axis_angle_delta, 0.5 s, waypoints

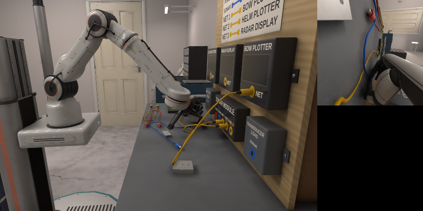R 713 -31 857, 78 20 -59, -25 97 -1, 5, tips 24 47 155, 26 85 157, 9 62 105, -14 57 94, -30 56 84. Base. Camera 448 -959 1175, 5 97 -23, 100 -5 -1

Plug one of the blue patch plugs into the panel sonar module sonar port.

position: 0.0 0.0 -0.1; gripper: 0.0; thumb: 0.1 1.1 -0.5; index: 0.2 -1.2 -0.5; middle: 0.0 0.0 -0.3; ring: 0.0 0.0 -0.3; little: 0.1 0.0 -0.2
base: 0.0 0.0 0.0
